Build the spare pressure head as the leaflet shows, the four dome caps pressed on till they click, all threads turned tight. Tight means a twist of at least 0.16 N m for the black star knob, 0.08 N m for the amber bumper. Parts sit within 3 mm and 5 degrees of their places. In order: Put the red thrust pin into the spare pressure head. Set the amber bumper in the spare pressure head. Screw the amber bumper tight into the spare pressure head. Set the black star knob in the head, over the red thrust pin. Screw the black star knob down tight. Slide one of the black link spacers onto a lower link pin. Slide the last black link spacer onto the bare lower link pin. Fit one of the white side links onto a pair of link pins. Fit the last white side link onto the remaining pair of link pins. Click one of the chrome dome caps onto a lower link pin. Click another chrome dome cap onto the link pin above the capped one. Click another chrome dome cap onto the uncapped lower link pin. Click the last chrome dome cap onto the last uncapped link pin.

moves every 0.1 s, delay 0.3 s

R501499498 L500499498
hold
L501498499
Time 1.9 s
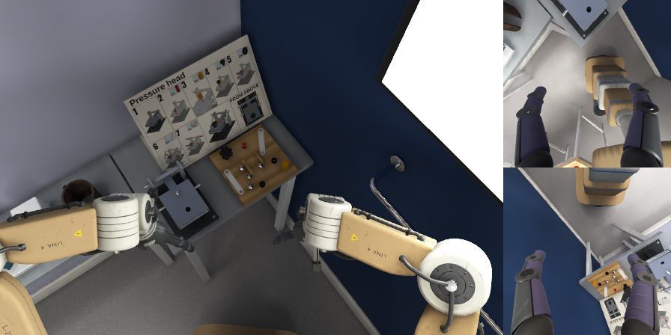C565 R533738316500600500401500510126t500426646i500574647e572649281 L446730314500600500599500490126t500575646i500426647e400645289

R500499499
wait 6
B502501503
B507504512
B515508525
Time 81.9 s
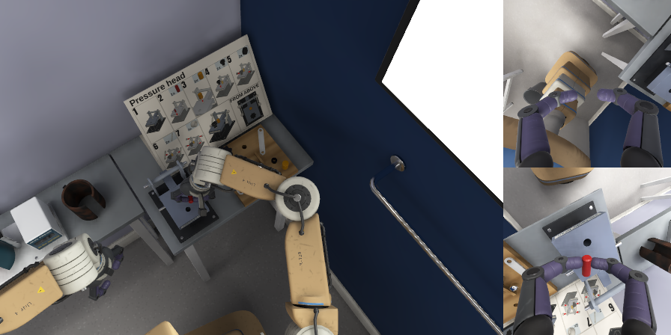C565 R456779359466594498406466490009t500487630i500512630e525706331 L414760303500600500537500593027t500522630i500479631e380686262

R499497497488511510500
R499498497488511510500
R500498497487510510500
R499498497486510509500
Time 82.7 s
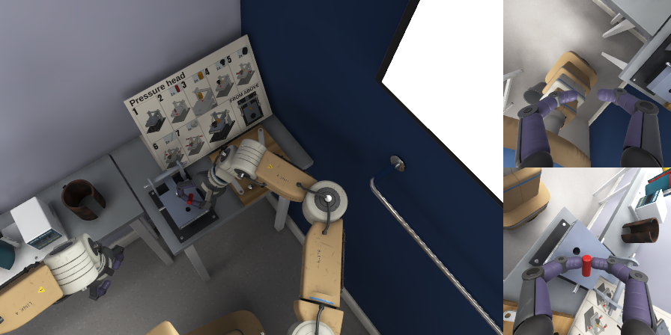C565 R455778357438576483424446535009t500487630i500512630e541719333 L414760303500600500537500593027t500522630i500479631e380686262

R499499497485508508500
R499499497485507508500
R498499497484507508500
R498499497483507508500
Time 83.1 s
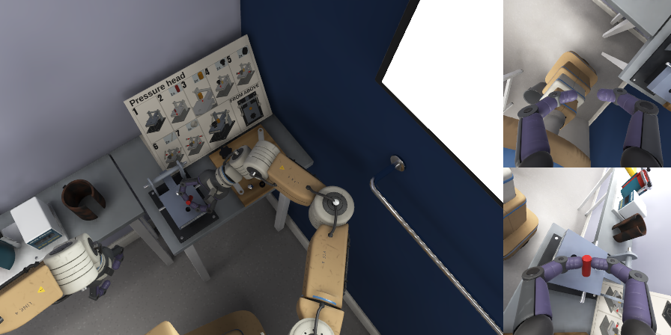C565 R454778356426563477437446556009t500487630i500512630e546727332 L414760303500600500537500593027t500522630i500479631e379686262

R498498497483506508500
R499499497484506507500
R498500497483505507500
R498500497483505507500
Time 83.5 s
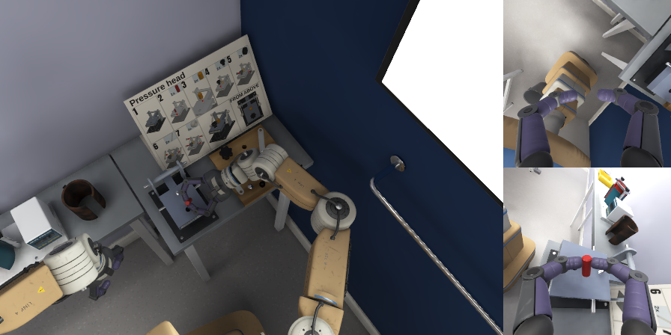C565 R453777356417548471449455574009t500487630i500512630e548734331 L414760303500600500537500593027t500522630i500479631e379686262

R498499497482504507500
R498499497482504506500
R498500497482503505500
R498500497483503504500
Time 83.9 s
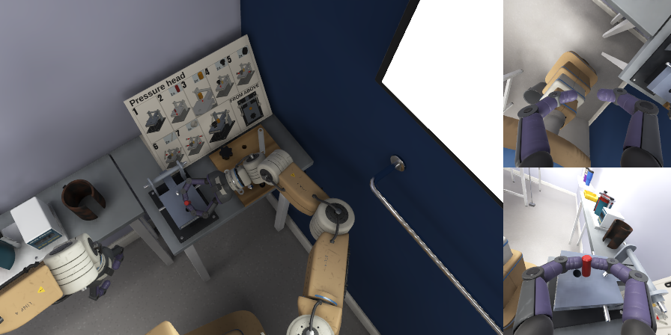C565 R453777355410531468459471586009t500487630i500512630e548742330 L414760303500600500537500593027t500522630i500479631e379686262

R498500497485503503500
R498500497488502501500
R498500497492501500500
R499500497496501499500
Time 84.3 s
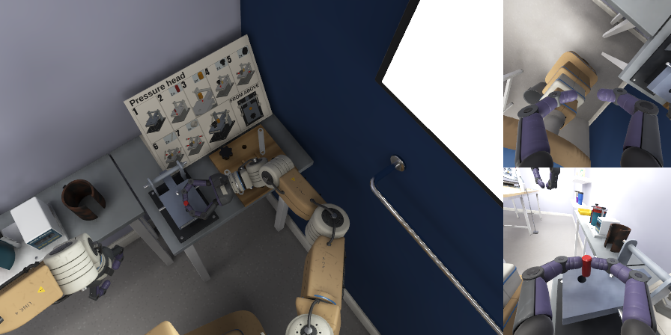C565 R452778355407516466465491593009t500487630i500512630e546748328 L414760303500600500537500593027t500522630i500479631e379686262

hold
hold
hold
hold
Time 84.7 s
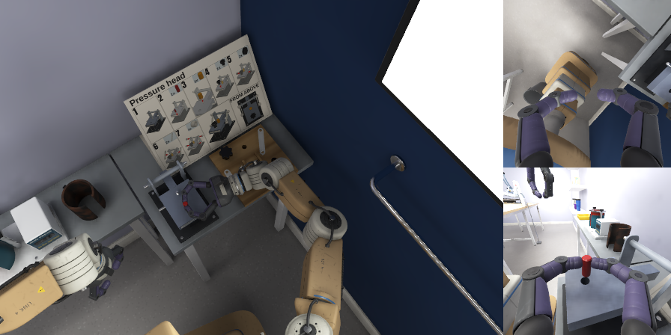C565 R451778355407513466466501594009t500487630i500512630e545751328 L414760303500600500537500593027t500522630i500479631e379686262

R499498498
R498497498
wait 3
R500499498
R500502498
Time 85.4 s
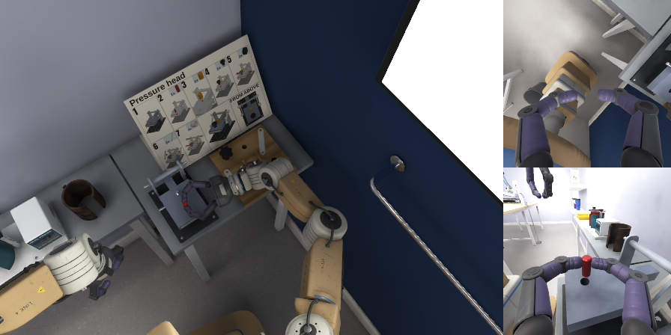C565 R451778355407513467466501594009t500487630i500512630e545751328 L414760303500600500537500593027t500522630i500479631e379686262

R501504498501500500500
R501504497
R501504497
R501504498
R500504498
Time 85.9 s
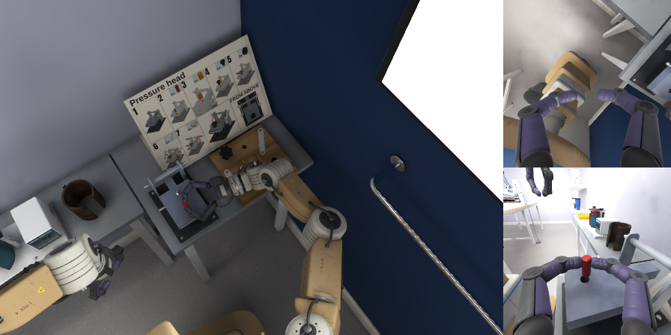C565 R451780355407513467466500594009t500487630i500512630e545751328 L414760303500600500537500593027t500522630i500479631e379686262

R499504498
R499504498
R500504498
R500504498
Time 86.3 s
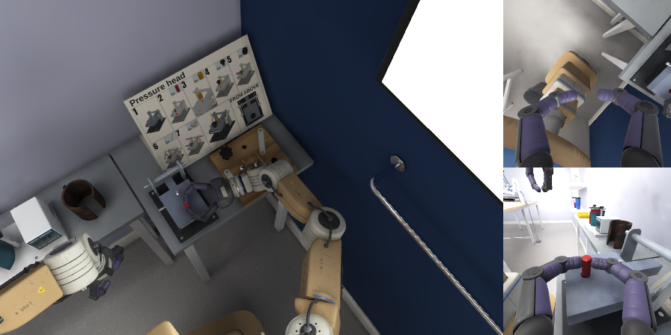C565 R452782355407513467466500594009t500487630i500512630e545752327 L414760303500600500537500593027t500522630i500479631e379686262

R500503498
hold
hold
Rt500506496i500492496
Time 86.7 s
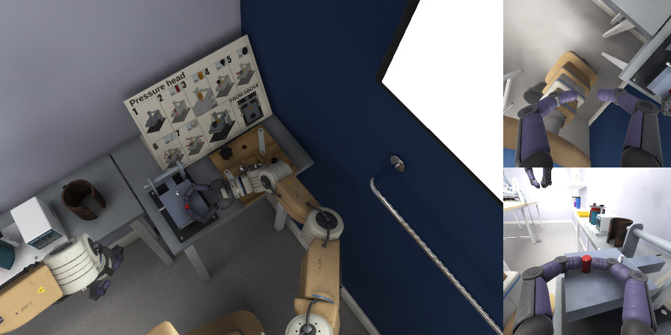C565 R452784355407513467466500594009t500487630i500512630e544753327 L414760303500600500537500593027t500522630i500479631e379686262

R500497498t500503498i500496498
Rt500499500i500500501
R501497498t500497500i500502500
R502496499t500496500i500504499
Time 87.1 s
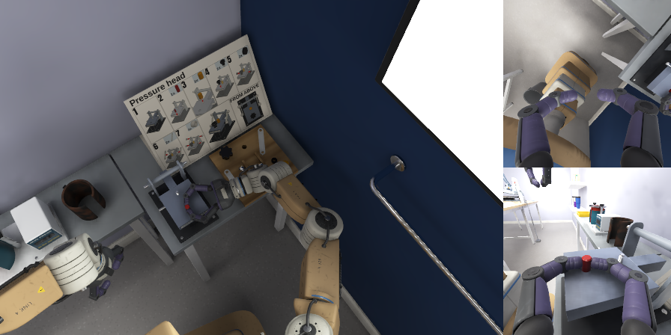C565 R452785355407513467466500594009t500487630i500512630e544753327 L414760303500600500537500593027t500522630i500479631e379686262

R507493501t500491501i500509499
R511489502501500499500t500494500i500508500
R512487499506497495500
R510487496513493491500i500502501
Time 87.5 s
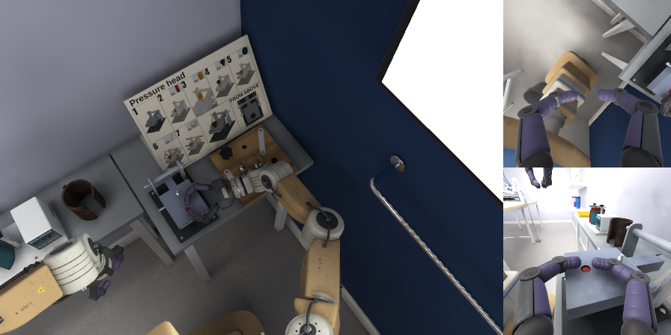C565 R453784355407513467466500594016t500483630i500515630e544753327 L414760303500600500537500593027t500522630i500479631e379686262

R511488493521488486500
R513490490528483482500
R515491489531479481500
R516492489531476481500
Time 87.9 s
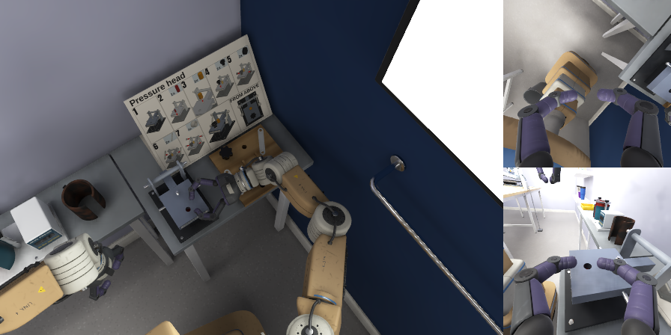C565 R458780355411526463460492591028t500477630i500522630e547746329 L414760303500600500537500593027t500522630i500479631e379686262

R516493489529473482500
R516494489528472484500
R517494488527470485500e476454495
R519495487526468485500
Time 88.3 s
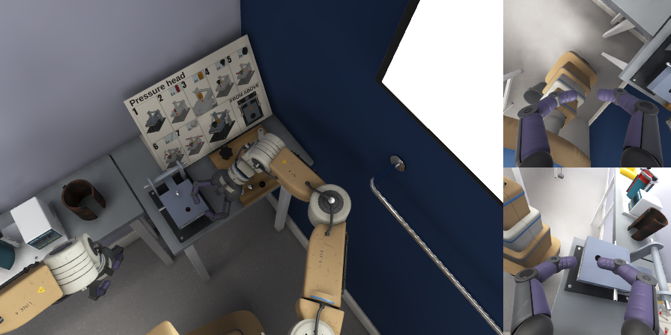C565 R465778351435564459430471565028t500477630i500522631e544725332 L414760303500600500537500593027t500522630i500479631e379686262

R519495487524467486500
R521495487522465487500
R522495486519464488500
R525495485516463488500
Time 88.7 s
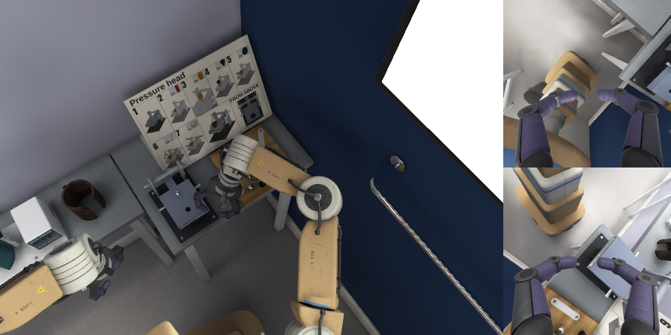C565 R474777347468589468405472517028t500477630i500522631e536706331 L414760303500600500537500593027t500522630i500479631e380686262

R530495484513462490500e498476488
R535494482510461493500
R542492480506460499500
R547491480502461503500
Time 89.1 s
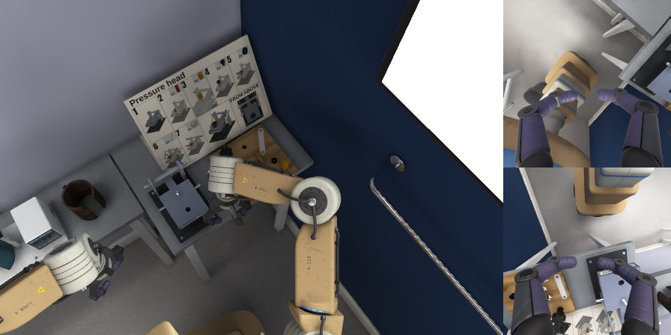C565 R485776342497599484409491460028t500477630i500522631e532694327 L414760303500600500537500593027t500522630i500479631e380686262

R547489481501467504500
R544488482501473504500
R531488487500484502500
R519490491500493501500e519499489
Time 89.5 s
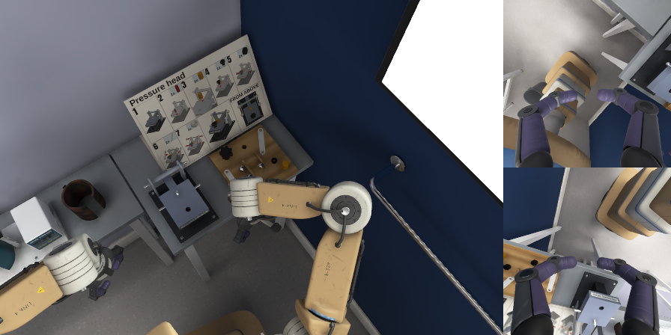C565 R503773335503600494445497417028t500477630i500522631e546687321 L414760303500600500537500593027t500522630i500479631e380686262

R508493495500498500500
hold
hold
hold
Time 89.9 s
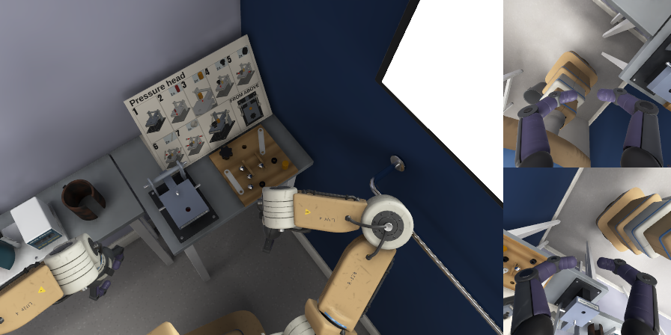C565 R515769331500600496463497407028t500477630i500522631e563688314 L414760303500600500537500593027t500522630i500479631e379686262

B502501500
B509503501
R499499499 B518506501
B527509502
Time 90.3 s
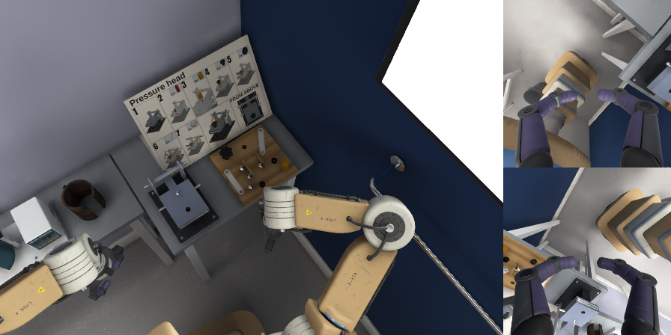C565 R515769331501600496463497407028t500477630i500522631e563687313 L414760303500600500537500593027t500522630i500479631e379686262

B534511502
B538513502
B539514502
B538513503
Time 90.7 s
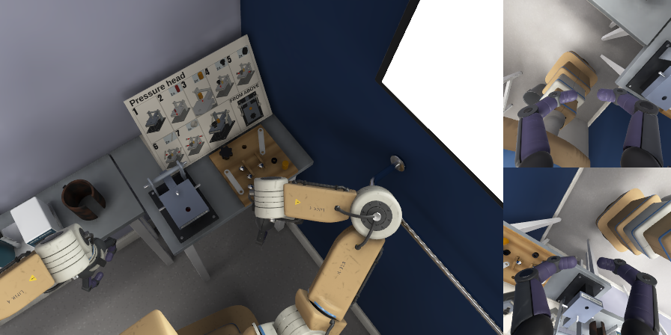C565 R509769338501600496464497407028t500477630i500522631e558687319 L407760310500600500537500593027t500522630i500479631e374686267

B534511503
B526509502
B518506501
B509503500
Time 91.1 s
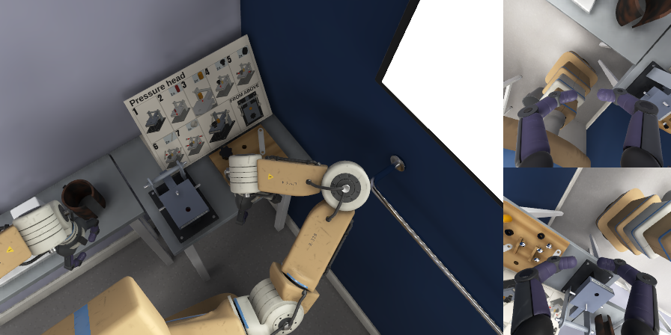C565 R496769350501600496464497407028t500477630i500522631e546688332 L395760322500600500536500593027t500522630i500479631e363686279

hold
hold
hold
hold
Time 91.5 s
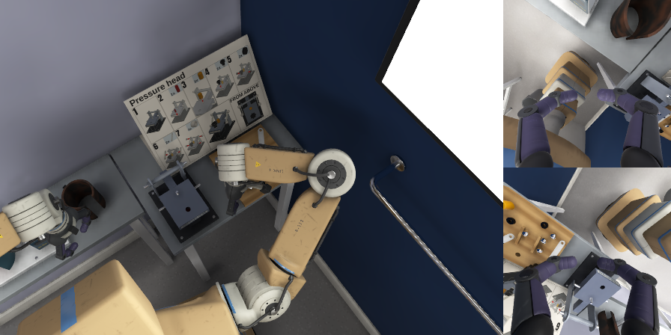C565 R491769355501600496465497407028t500477630i500522631e540688338 L390760326500600500536500593027t500522630i500479631e357685285

hold
Rt500495506i500505505
Rt500483514i500520514
Rt500466516i500538516
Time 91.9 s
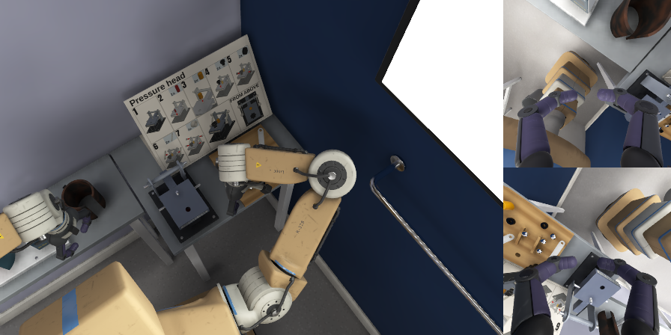C565 R491769355501600496465497407028t500477630i500522631e540688338 L391760326500600500536500593027t500522630i500479631e357686285

Rt500458510i500542510
Rt500468502i500527502
Rt500483498i500516498
hold
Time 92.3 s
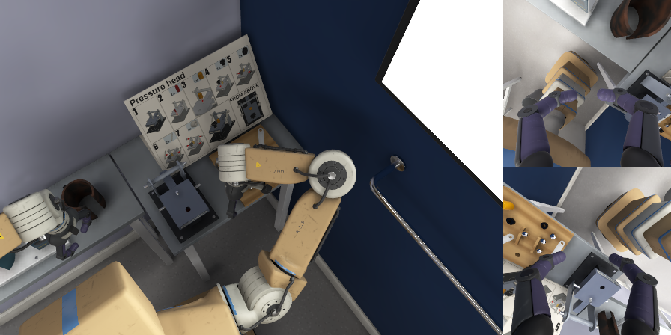C565 R492769355501600496465497407084t500451647i500551647e540688338 L391760326500600500536500593027t500522630i500479631e357686285

hold
R504503510501499501500t500504500i500495500
R510507523502499501500t500514500i500488500
R518511536503498502500i500488500
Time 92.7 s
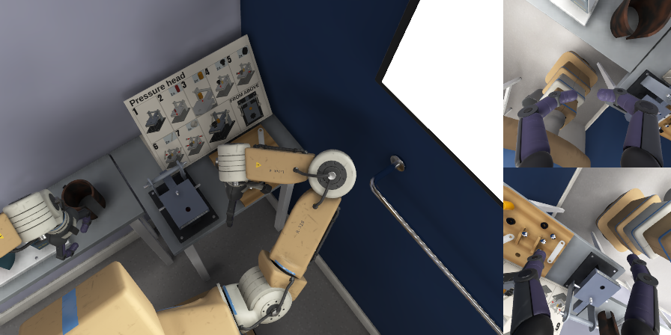C565 R492769355501600496465497407126t500426646i500573647e540688338 L391760326500600500536500593027t500522630i500479631e357686285

R525513545504498503500t500509500i500489500
R531514549504499503500t500506500i500489500
R534514549504500502500t500505500i500489500e502511505
R535514547503503500500t500505500i500489500
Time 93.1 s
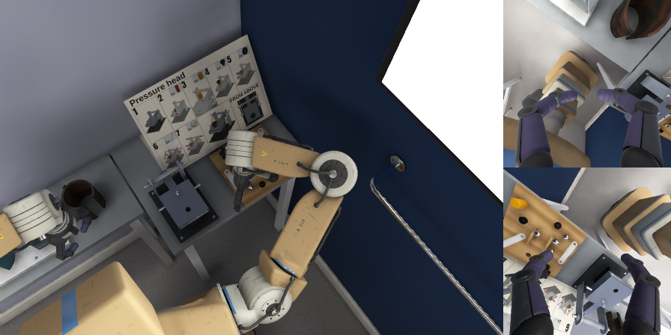C565 R497773367498600499467498406106t500439646i500561647e542691339 L391760326500600500536500593027t500522630i500479631e357686285

R537514546502505498500t500506500i500489500
R537515541500506497500t500507500i500489500
R535515532499507497500t500508500i500489500
R526512516500505497500t500508500i500488500
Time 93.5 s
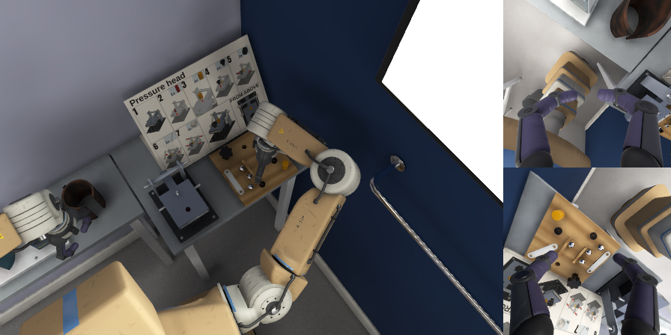C565 R511779388496600501465500406086t500446646i500548647e543696342 L391760326500600500536500593027t500522630i500479631e357686285

R519509504500503498500t500508500i500488500
R509504498t500508500i500488500
R503500498501501499500t500511500i500494500
Rt500512500i500495500
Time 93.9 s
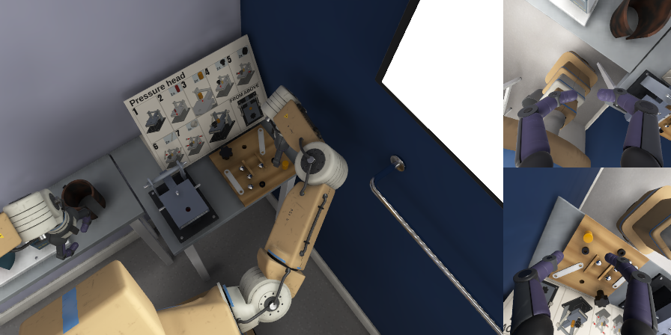C565 R525786399499600499458499409062t500456646i500534647e537701347 L391760327500600500536500593027t500522630i500479631e356686285

Rt500512500
Rt500502499i500494499
Rt500505498i500490497
R499503497t500503500i500501500e500508503
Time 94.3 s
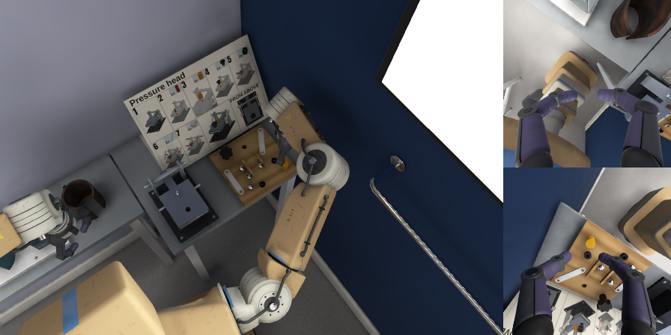C565 R527787399500600500457500410039t500469647i500525647e538702347 L391760326500600500536500593027t500522630i500479631e356686285

R500511495e504514503
R502519494i500505501e506518503
R502523494
R501521495
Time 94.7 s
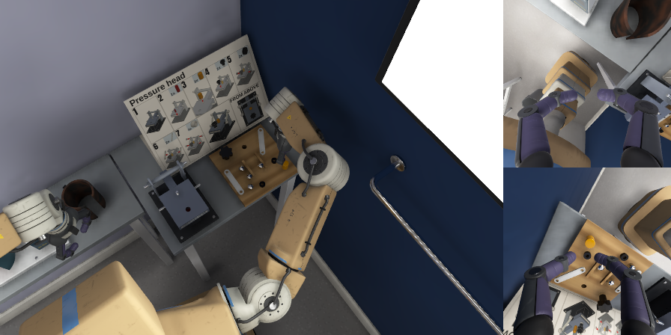C565 R526788399500600500457500410029t500475646i500520646e539703347 L391760326500600500536500593027t500522630i500479631e356686285

R500517496
R499511497
hold
hold
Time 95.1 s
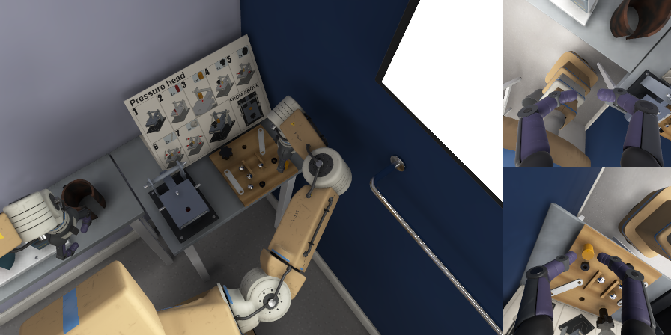C565 R527798397500600500457500410032t500475646i500524646e542709348 L391760326500600500536500593027t500522630i500479631e356686285

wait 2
Rt500506500i500495500
hold
Rt500506500i500495500
Rt500505500i500495500
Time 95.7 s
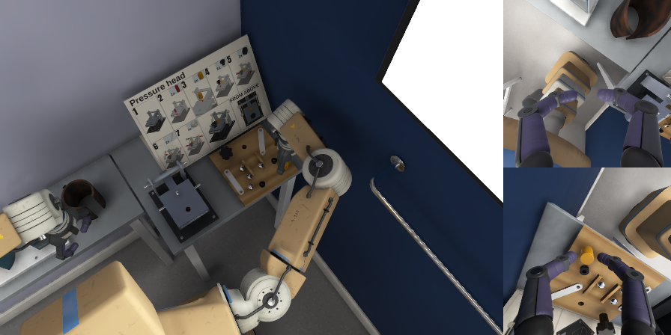C565 R527800397500600500457500410032t500475646i500524646e542711348 L391760326500600500536500593027t500522630i500479631e356686285

Rt500501500i500499500
Rt500507498i500491497
Rt500513494i500481492
Rt500516493i500477490
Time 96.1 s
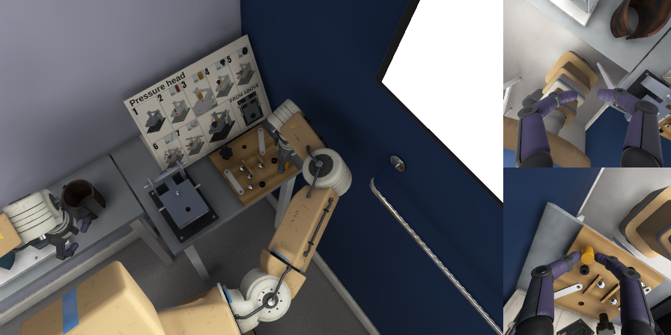C565 R527800397500600500457500410019t500483646i500518647e542711348 L391760326500600500536500593027t500522630i500479631e356686285

R500497498t500514494i500479491
R500491499
R499485499
R493483502500499500500
R485484505500496501500i500480492
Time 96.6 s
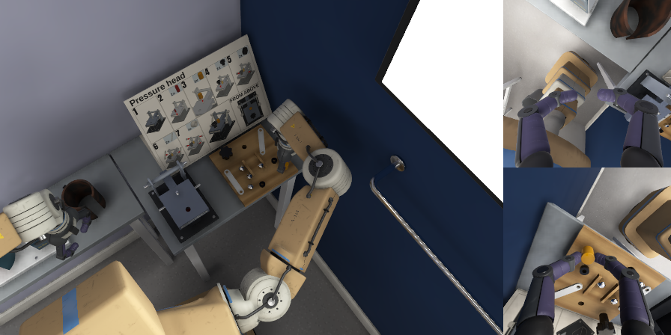C565 R527800397500600500457500410015t500485645i500516646e542711348 L391760326500600500536500593027t500522630i500479631e356686285

R469483505499486503500
R455482501499476506500
R448482494500467507500
R448482487502462508500
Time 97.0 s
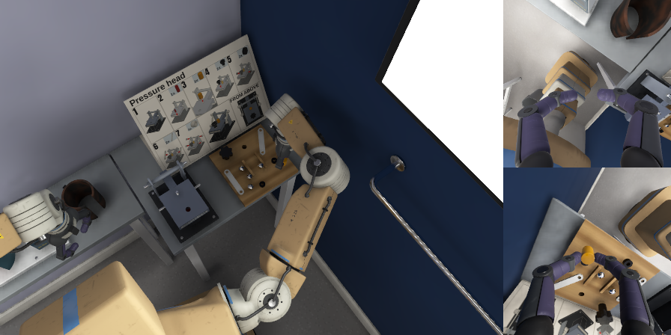C565 R524794399499600500459500409015t500485646i500516646e540708349 L391760326500600500536500593027t500522630i500479631e356686285

R449482483503459507500
R452484481504459506500
R454485479504458504500
R457486478505459503500
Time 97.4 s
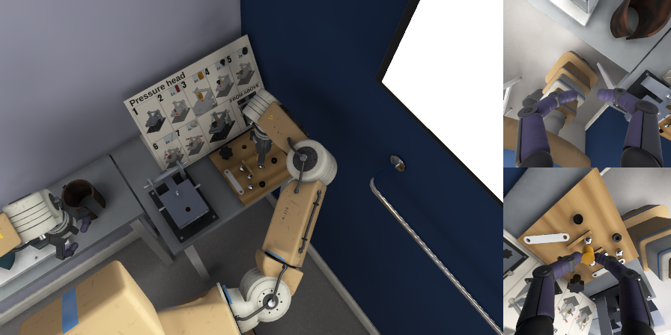C565 R504787398491600498502498400015t500485646i500516646e533703350 L390760326500600500536500593027t500522630i500479631e356686285

R459486477505459502500t500512495i500481492
R459486477506458500500
R460487477505460498500
R460487476505459497500
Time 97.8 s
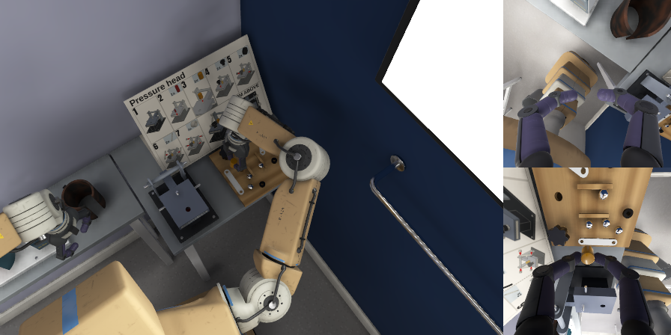C565 R484782390487599497559506419015t500485646i500516646e528698350 L390760326500600500536500593027t500522630i500479631e357686285

R460488475504459497500
R461488474504460496500
R461489474503463495500
R463489475502468495500
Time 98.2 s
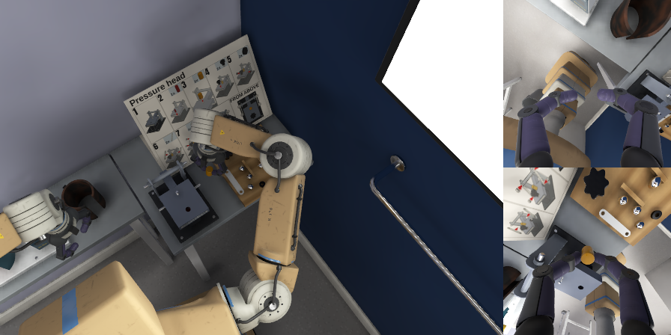C565 R467776381491600498595508469015t500485646i500516646e516692350 L390760326500600500536500593027t500522630i500479631e357686285

R471492480501478497500
R481495486501488498500
R491497492
hold
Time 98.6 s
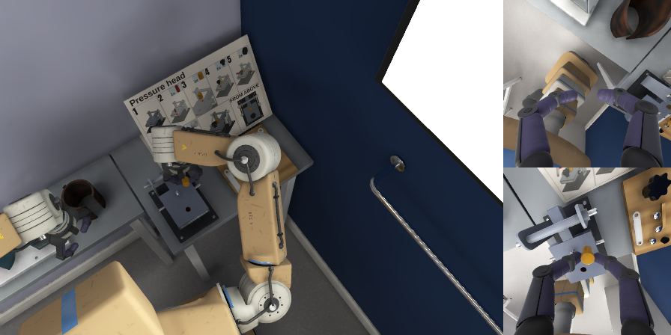C565 R451772371499600499597501523015t500485646i500516646e499686347 L390760326500600500536500593027t500522630i500479631e357686285

hold
hold
R500499499
hold
